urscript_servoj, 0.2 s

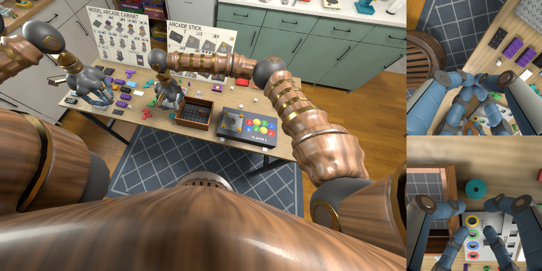R joints -2 76 -89 88 75 -89 53, 547 241 873, 1 0 -100, 79 61 1, 50, tips 0 -34 178, 36 -1 179, 0 36 179, -31 4 177. L joints 95 88 -89 126 89 -92 -79, 454 519 988, 0 0 -100, 35 94 0, 5, tips 0 12 178, 13 0 177, 0 -12 178, -11 0 178. Torso joints 296. Base. Camera 86 20 1520, 41 4 -91, 11 -99 1
servoj([-0.0373, 1.3198, -1.5617, 1.5442, 1.3167, -1.5596, 0.9181]) # right
rq_move(190) # right
set_thumb([0.000, -0.034, 0.178]) # right
set_index([0.036, -0.001, 0.179]) # right
set_middle([0.000, 0.036, 0.179]) # right
set_ring([-0.031, 0.004, 0.177]) # right
servoj([1.6555, 1.5361, -1.5568, 2.2072, 1.5475, -1.6061, -1.3783]) # left
rq_move(249) # left
set_thumb([0.000, 0.012, 0.178]) # left
set_index([0.013, 0.000, 0.177]) # left
set_middle([0.000, -0.012, 0.178]) # left
set_ring([-0.011, 0.000, 0.178]) # left
set_torso([0.296])
set_base([0.000, 0.000, 0.0000])

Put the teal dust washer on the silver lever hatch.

servoj([-0.0038, 1.3251, -1.5799, 1.5795, 1.3274, -1.5540, 0.9263]) # right
rq_move(187) # right
set_thumb([0.000, -0.036, 0.179]) # right
set_index([0.036, 0.000, 0.179]) # right
set_ring([-0.038, -0.003, 0.180]) # right
servoj([1.6546, 1.5369, -1.5560, 2.2078, 1.5482, -1.6068, -1.3768]) # left
rq_move(255) # left
set_thumb([0.000, 0.010, 0.177]) # left
set_index([0.010, 0.000, 0.177]) # left
set_middle([0.000, -0.009, 0.177]) # left
set_ring([-0.008, 0.000, 0.176]) # left
set_base([0.000, 0.000, -0.0002])
